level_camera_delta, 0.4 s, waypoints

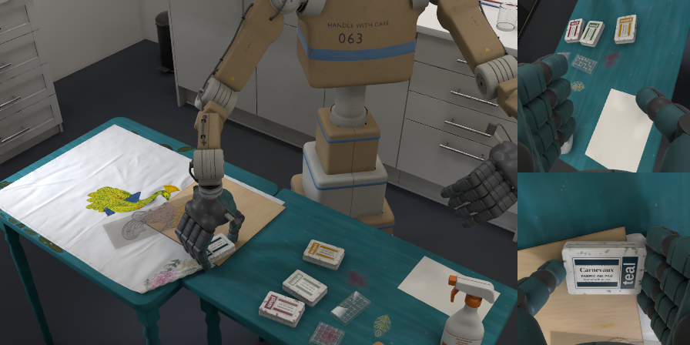R -132 1113 1170, 0 100 -1, -79 -1 -62, 89, tips 0 -58 179, 43 57 184, 14 57 184, -14 57 184, -43 57 184. L 466 892 1085, -78 63 -5, 24 37 90, 76, tips 0 52 180, 43 -50 184, 14 -50 184, -14 -50 184, -43 -50 184. Camera 1147, -1 60 80, 100 1 0

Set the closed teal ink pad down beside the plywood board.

R501514506501500500485t500524498i500489500m500488500r500488500l500489500 L500500499500500500501t500501500i500500500m500500500r500500500l500500500
